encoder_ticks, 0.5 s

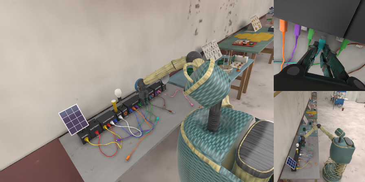R joints 121 36 42 94 -64 -63 41, 805 -250 56, 0 -1 -100, 0 -100 1, 17. Torso joints 546. Base. Camera -154 532 976, 68 -51 -52, -66 -74 -14
3427,2455,2523,3118,1316,1334,2515,17,546,0,0,2048

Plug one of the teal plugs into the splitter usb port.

3423,2448,2525,3104,1323,1330,2508,0,546,0,0,2048
